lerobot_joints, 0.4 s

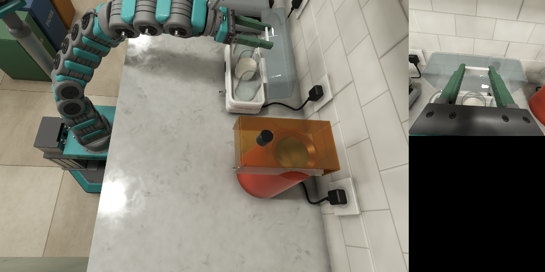R joints 61 -5 -22 12 91 19 159, 680 60 1139, 98 0 -17, 0 -100 0, 50. Torso joints 206. Camera 474 -408 1570, 9 37 -92, 99 1 10
{"j1.pos": 60.9, "j2.pos": -5.2, "j3.pos": -21.7, "j4.pos": 12.2, "j5.pos": 90.7, "j6.pos": 18.6, "j7.pos": 158.8, "grip.pos": 63, "t1.pos": 206.0}

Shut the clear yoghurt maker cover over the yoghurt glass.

{"j1.pos": 62.9, "j2.pos": -6.4, "j3.pos": -20.8, "j4.pos": 13.0, "j5.pos": 91.9, "j6.pos": 21.2, "j7.pos": 157.4, "grip.pos": 56, "t1.pos": 206.9}
